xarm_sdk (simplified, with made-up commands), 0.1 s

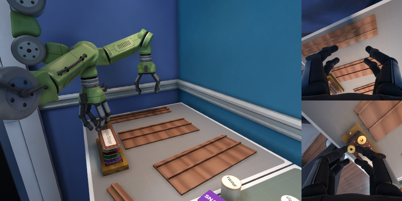R 240 69 97, 0 0 -100, 79 -62 0, 16, tips 19 -16 146, 18 16 146, -18 15 146, -18 -14 146. L 515 287 140, 0 0 -100, 94 -35 0, 67, tips 18 42 147, 18 -42 146, -18 -42 147, -18 42 147. Base. Camera 241 -589 386, 30 90 -31, 94 -33 -5
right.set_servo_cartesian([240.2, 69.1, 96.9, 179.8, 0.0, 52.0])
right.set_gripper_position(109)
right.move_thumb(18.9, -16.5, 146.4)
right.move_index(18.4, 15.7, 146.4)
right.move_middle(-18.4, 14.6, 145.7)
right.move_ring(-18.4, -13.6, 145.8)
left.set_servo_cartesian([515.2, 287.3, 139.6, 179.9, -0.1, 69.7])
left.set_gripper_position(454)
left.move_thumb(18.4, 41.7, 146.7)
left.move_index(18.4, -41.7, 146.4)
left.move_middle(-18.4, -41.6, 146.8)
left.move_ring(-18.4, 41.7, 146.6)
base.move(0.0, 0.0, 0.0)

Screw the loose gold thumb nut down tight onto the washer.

right.set_servo_cartesian([235.2, 76.0, 97.0, 180.1, -0.3, 26.0])
right.set_gripper_position(0)
right.move_thumb(18.9, -5.8, 141.4)
right.move_index(18.4, 0.3, 139.6)
right.move_middle(-18.4, 0.7, 139.6)
right.move_ring(-18.4, 0.2, 139.1)
left.set_servo_cartesian([515.3, 287.3, 139.6, 179.9, -0.1, 69.7])
left.set_gripper_position(456)
left.move_thumb(18.6, 41.4, 146.6)
left.move_index(18.4, -41.6, 146.4)
left.move_middle(-18.4, -41.8, 147.0)
left.move_ring(-18.4, 41.9, 146.0)
